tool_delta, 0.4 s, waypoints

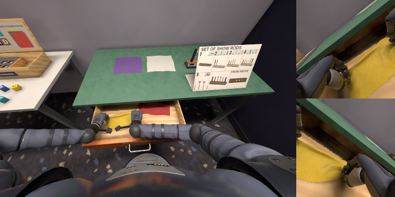R -99 687 312, -7 97 23, -7 -23 97, 0, tips 15 41 123, 21 54 126, 4 52 124, -13 48 121, -27 50 110. L -297 680 290, 3 97 26, 9 26 -96, 12, tips 15 -33 124, 21 -60 125, 4 -61 125, -12 -61 122, -27 -63 109. Base. Head -3 54. Camera 1381, 0 81 58, 100 0 0

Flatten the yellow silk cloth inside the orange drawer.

R500509486506500500500t502517493i499489495m500496498r500501500l500500500 L505530493495499500499t500500500i500500500m500501500r500500500l500500500 B500500500
